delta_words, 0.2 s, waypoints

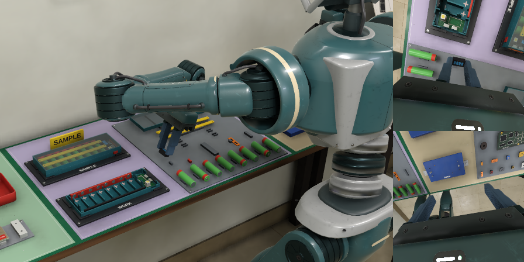R 434 693 1647, 0 100 0, 80 0 60, 110. L -39 875 1361, -27 94 -21, -63 0 78, 27. Base. Camera 934, 2 52 86, 100 -5 0

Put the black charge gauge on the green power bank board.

R right 0 tipaway 0 L left 32 up 2 near 42 tipaway 6 cw 1 tipright 7 close 27 B500500500
